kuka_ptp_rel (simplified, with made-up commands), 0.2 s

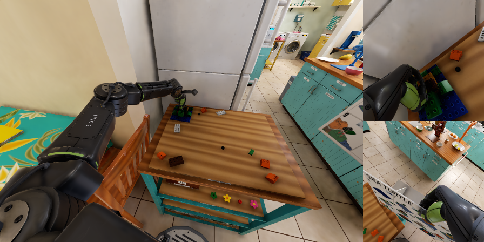R joints 134 52 -87 46 -104 112 -128, 479 -503 1288, 6 41 -91, 53 -78 -32, 0, tips 16 39 125, 21 53 126, 4 53 126, -13 50 122, -27 51 109. L joints 94 32 -110 55 79 -46 44, 702 288 897, 1 -2 -100, -98 -18 0, 0, tips 17 -40 106, 20 -50 107, 7 -45 63, -10 -43 56, -22 -42 51. Torso joints 383. Base. Head 24 41. Camera 101 32 1360, 69 30 -66, 40 -92 0

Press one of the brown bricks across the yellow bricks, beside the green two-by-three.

R: PTP_REL {A1 0.21, A2 0.40, A3 0.07, A4 0.60, A5 0.03, A6 0.22, A7 0.18}
R: GRIP(0.4)
L: PTP_REL {A1 1.95, A2 0.65, A3 1.00, A4 1.17, A5 0.28, A6 -2.32, A7 -0.56}
